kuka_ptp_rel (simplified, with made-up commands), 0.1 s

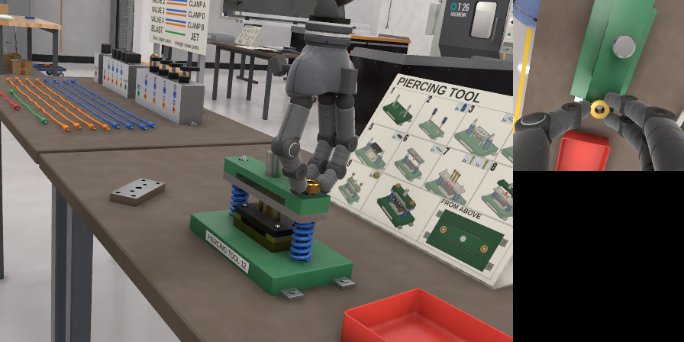R joints 120 42 -122 95 -77 21 116, 812 -348 151, 0 0 -100, 92 38 0, 18, tips 0 -22 176, 15 18 178, -15 19 177. Torso joints 673. Base. Camera 427 -1002 360, 41 87 -27, 91 -40 10

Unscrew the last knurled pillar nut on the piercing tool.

PTP_REL {A1 0.60, A2 -0.36, A3 -1.23, A4 0.04, A5 0.93, A6 0.53, A7 -10.15}
GRIP(2.7)
SET_torso({t1 1.0})
